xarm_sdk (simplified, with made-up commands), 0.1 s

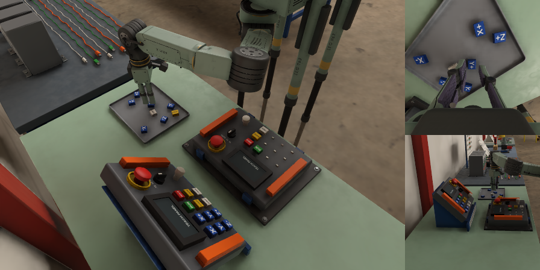R 628 -145 52, 0 0 -100, -66 -75 0, 27. Base. Camera 962 545 716, -41 -49 -77, -74 67 -3
arm.set_servo_cartesian([627.8, -145.2, 52.2, 180.0, 0.0, -41.4])
arm.set_gripper_position(193)
base.move(0.0, 0.0, 0.0)

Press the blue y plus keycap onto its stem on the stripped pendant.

arm.set_servo_cartesian([628.4, -144.6, 49.8, 179.9, 0.0, -41.4])
base.move(0.0, -0.1, 0.0)
